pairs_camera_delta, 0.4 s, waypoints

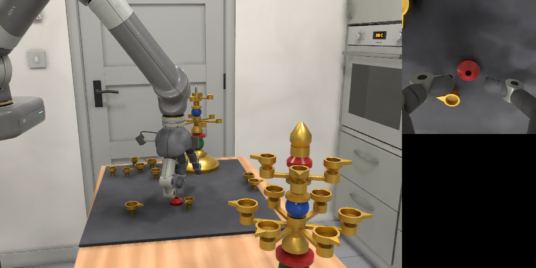R -66 150 998, 2 97 25, 24 -25 94, 36, tips 0 -31 157, 30 122 159, 0 28 160, -30 125 157. Base. Camera 438, -2 -97 -25

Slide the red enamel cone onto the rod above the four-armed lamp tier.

position x=+0 y=+29 z=+7 rotation rx=+0.0 ry=-0.1 rz=+0.0 thumb thumb_x=+0 thumb_y=+0 thumb_z=+0 index index_x=+0 index_y=+3 index_z=-3 middle middle_x=+0 middle_y=+0 middle_z=-1 ring ring_x=+0 ring_y=-1 ring_z=+0
